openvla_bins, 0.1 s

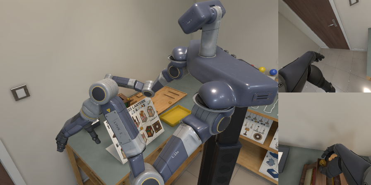R -252 38 1475, 5 87 50, -28 -46 84, 26, tips 14 26 124, 24 68 125, 6 67 125, -10 43 56, -22 42 51. L -205 176 637, 5 87 49, 100 -7 3, 96, tips 15 12 123, 21 -106 124, 4 -106 125, -13 -107 122, -28 -104 102. Base. Camera 963, -4 -87 -49

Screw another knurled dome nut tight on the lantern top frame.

128 129 128 126 95 109 70 128 127 128 128 128 128 128 128 128 128 127 130 128 128 128 128 128 128 128 128 128 255 128 128 128 128 128 128 128 128 128 128 128 128 128 128 128 128 128 128
